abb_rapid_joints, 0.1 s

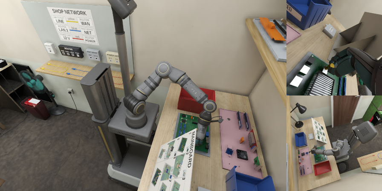R joints -60 50 -72 102 11 63 91, 458 -60 71, 0 0 -100, -20 -98 0, 9, tips 12 27 104, 20 49 105, 5 49 105. Torso joints 533. Base. Camera 313 -545 839, -25 68 -69, 95 32 -3
MoveAbsJ [-59.7,49.9,-71.6,102.3,11.0,62.6,91.1], vmax, fine, tool0;
g_MoveTo 9.1;
Set_thumb [12.0,27.3,104.0];
Set_index [20.1,48.6,105.4];
Set_middle [5.1,49.5,104.9];
Set_torso [533.3];
Set_base [0.0,0.0,0.0];

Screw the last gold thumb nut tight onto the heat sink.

MoveAbsJ [-47.4,58.5,-69.6,86.2,19.9,86.0,110.5], vmax, fine, tool0;
g_MoveTo 0.0;
Set_thumb [14.2,42.6,99.2];
Set_index [18.1,40.9,102.7];
Set_middle [5.0,41.5,101.2];
